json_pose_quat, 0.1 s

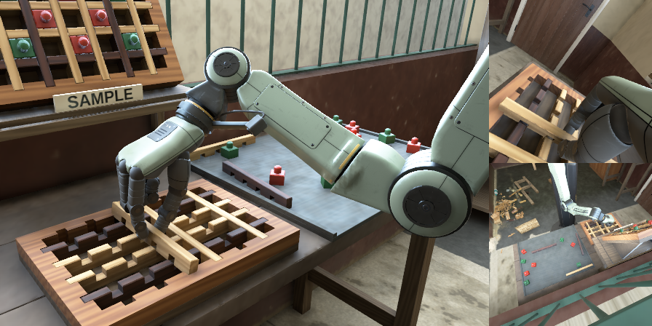R 247 482 60, -9 13 -99, -48 86 16, 2, tips 19 40 149, 21 69 151, 8 53 78, -14 51 70. Base. Camera -332 433 393, 92 -14 -37, -15 -99 3
{"arm": {"position": [0.247, 0.482, 0.060], "rotation": [0.025, 0.253, -0.964, -0.076], "gripper": 0.002, "thumb": [0.019, 0.040, 0.149], "index": [0.021, 0.069, 0.151], "middle": [0.008, 0.053, 0.078], "ring": [-0.014, 0.051, 0.070]}, "base": [0.000, 0.000, 0.000]}

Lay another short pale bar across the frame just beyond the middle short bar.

{"arm": {"position": [0.246, 0.486, 0.058], "rotation": [0.000, 0.254, -0.967, -0.002], "gripper": 0.000, "thumb": [0.020, 0.048, 0.147], "index": [0.023, 0.061, 0.148]}}
